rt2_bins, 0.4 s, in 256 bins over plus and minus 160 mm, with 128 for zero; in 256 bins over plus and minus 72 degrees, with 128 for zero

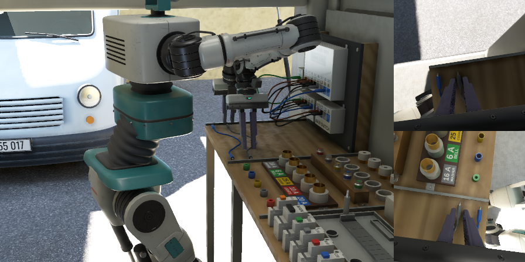R 322 -119 39, -9 -26 -96, -94 34 0, 18. L 433 190 38, 10 25 -96, 94 -34 0, 18. Base. Camera -511 -1349 540, 44 85 -29, 88 -47 -1

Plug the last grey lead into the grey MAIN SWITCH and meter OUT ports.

0 128 128 113 127 127 129 219 129 128 113 129 129 129 219 128 128 128
